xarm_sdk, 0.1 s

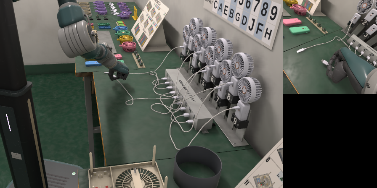R 245 -333 821, 17 17 -97, 73 -68 0, 0, tips 18 38 106, 19 52 108, 7 43 65, -10 41 57, -21 41 52. Base. Camera -937 -695 1470, 85 17 -51, 22 -97 4
arm.set_servo_cartesian([244.8, -332.7, 820.9, 179.8, -13.8, 46.9])
arm.set_gripper_position(0)
arm.move_thumb(17.8, 38.0, 106.4)
arm.move_index(19.0, 51.6, 108.5)
arm.move_middle(6.6, 43.4, 64.6)
arm.move_ring(-9.5, 40.7, 57.4)
arm.move_little(-21.4, 40.6, 52.2)
base.move(0.0, 0.0, 0.0)

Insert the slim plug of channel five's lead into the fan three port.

arm.set_servo_cartesian([244.9, -332.5, 821.2, 179.8, -13.9, 46.9])
arm.move_thumb(19.2, 49.4, 99.8)
arm.move_index(22.2, 39.5, 100.3)
arm.move_middle(6.6, 44.4, 63.0)
arm.move_ring(-10.5, 41.9, 56.1)
arm.move_little(-21.2, 41.0, 51.2)
base.move(0.1, -0.1, 0.0)
